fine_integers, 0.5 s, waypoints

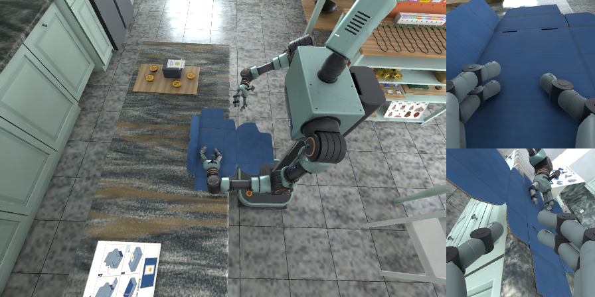R 293 -245 935, 20 97 -15, 62 -1 79, 36, tips 0 -27 145, 12 26 146, -12 26 147. L 461 43 899, 13 -94 -32, -98 -8 -16, 42, tips 0 30 146, 12 -29 146, -12 -30 147. Base. Camera 411 538 1910, -2 -45 -89, -100 -2 3
29315,-24536,93507,-9095,-19931,-18333,3639,0,-2733,14539,1151,2613,14650,-1152,2618,14656,46111,4329,89851,14709,-15155,12248,4241,0,3002,14559,1152,-2902,14627,-1152,-2996,14676,0,0,0

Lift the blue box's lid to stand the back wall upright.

25869,-23259,90223,-6151,-22150,-21317,3696,0,-2702,14561,1152,2659,14658,-1152,2677,14678,45895,4399,88313,14935,-15223,11899,4391,0,3291,14641,1152,-2925,14615,-1151,-2816,14760,-2,-9,-2
